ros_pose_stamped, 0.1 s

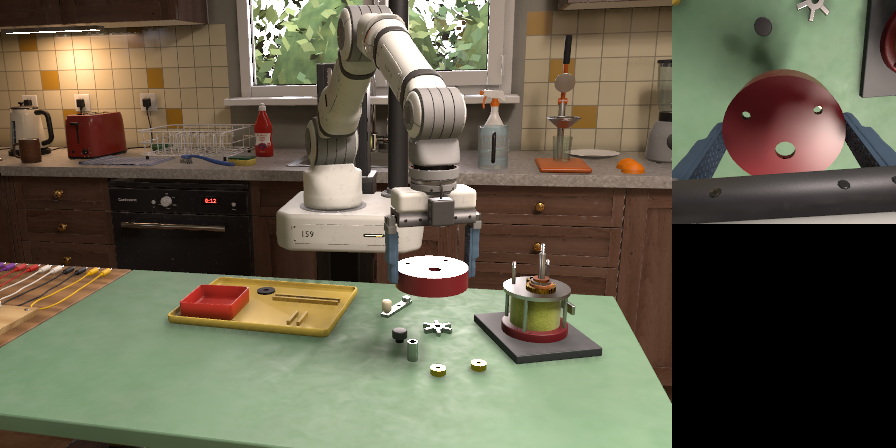R 690 255 150, -1 0 -100, -34 94 0, 103. Base. Camera 1568 271 438, -96 -17 -24, -17 99 -2
pose: {position: {x: 0.6899, y: 0.2551, z: 0.1498}, orientation: {x: 0.170, y: -0.985, z: 0.001, w: 0.004}}
gripper: {position: 0.1033}
base: {forward: 0.0000, left: 0.0000, turn_left: 0.000}

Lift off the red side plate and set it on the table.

pose: {position: {x: 0.7215, y: 0.2120, z: 0.1151}, orientation: {x: 0.170, y: -0.985, z: 0.002, w: 0.001}}
gripper: {position: 0.0935}
base: {forward: 0.0001, left: 0.0000, turn_left: 0.000}
